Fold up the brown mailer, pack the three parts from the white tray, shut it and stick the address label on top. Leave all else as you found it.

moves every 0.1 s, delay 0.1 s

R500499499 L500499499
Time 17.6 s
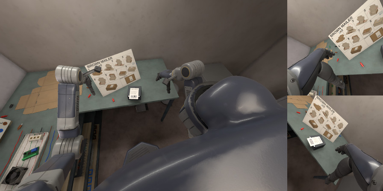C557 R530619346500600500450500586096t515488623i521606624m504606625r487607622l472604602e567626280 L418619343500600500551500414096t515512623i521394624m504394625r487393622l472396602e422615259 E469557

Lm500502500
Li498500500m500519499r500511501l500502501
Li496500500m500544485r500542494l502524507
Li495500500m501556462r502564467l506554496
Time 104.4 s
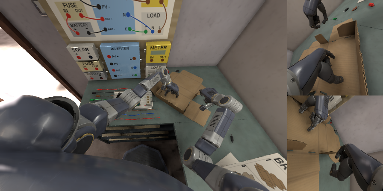C555 R608644340532592523475485596010t517529607i518564608m506544574r490540566l479539560e557630249 L556663361499600495402500520049t515496625i516407626m507456573r490459564l479460558e481605315 E520555

R521504453
R517516462
R512529473
R506538487
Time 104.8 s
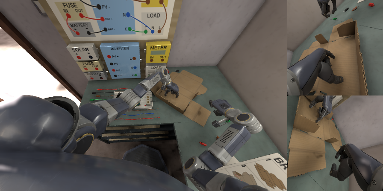C555 R617648320532592523475485596010t517529607i518564608m506544574r490540566l479539560e556632239 L556663361499600495402500520049t515496625i515407626m507456573r490459564l479460558e481605315 E520555

R501540497
R499525500
R499508500
hold
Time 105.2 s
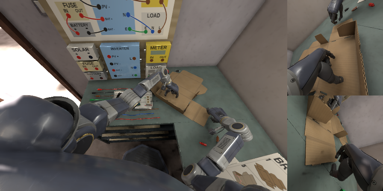C555 R618662316532592522475485596010t517529607i518564608m506544574r490540566l479539560e554633234 L556663361499600495402500520049t515496625i516407626m507456573r490459564l479460558e481605315 E520555

hold
R499509502
R500516502
R499513502
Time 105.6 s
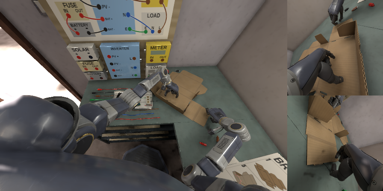C555 R618665316532592522475485596010t517529607i518564608m506544574r490540566l479539560e553633233 L556663361499600495402500520049t515496625i516407626m507456573r490459564l479460558e482605315 E520555

R499506501
R497503502
R496503503
R494502504
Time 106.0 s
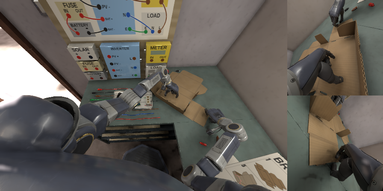C555 R618667317532592522476485596010t516529606i518564608m506544574r490540566l479539560e553633233 L556663361499600495402500520049t515496625i515407626m507456573r490459564l479460558e482605316 E520555

R494502505
R496499504t502500501
R497496502t503500501
R497493503
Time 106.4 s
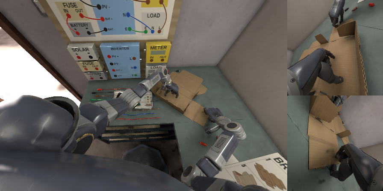C555 R617667318532592522476486596011t516528607i518564608m506544574r490540566l479539560e553633233 L556663361499600495402500520049t515496625i515407626m507456573r490459564l479460558e481605316 E520555

R496491503
R495489504t502502498
R494487504
R492486506t502503497
